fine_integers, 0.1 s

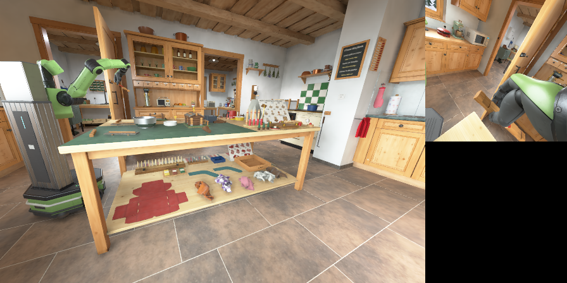R 379 -333 1140, -7 24 -97, 55 82 16, 15, tips 14 30 124, 22 60 126, 6 60 125, -10 43 56. Base. Camera -1003 -1487 988, 95 12 -27, 13 -99 2
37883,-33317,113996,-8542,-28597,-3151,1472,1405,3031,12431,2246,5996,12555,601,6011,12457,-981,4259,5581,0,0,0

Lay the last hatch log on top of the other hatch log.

38106,-33425,113889,-8612,-28610,-3209,0,1497,4931,11835,2126,5019,12233,535,5205,12109,-979,4263,5573,6,0,-4
